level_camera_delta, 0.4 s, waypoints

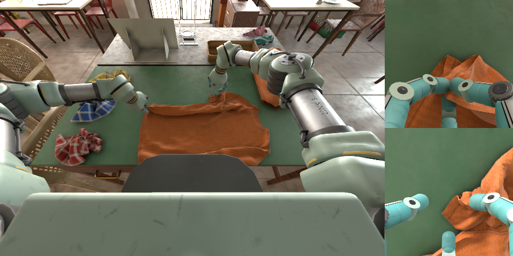R 128 531 594, -7 98 17, 49 18 -85, 56, tips 0 -36 147, 31 18 146, -31 18 146. L -258 529 455, 0 91 41, 42 -37 83, 1, tips 0 9 142, 7 -3 142, -7 -4 142. Base. Head 0 58. Camera 1389, 0 85 53, 100 0 0

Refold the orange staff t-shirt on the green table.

R496520484490501479495t500502501i498499501m502500501 L500500500499500500523t500479486i472515476m528516476 B500500500 E499499
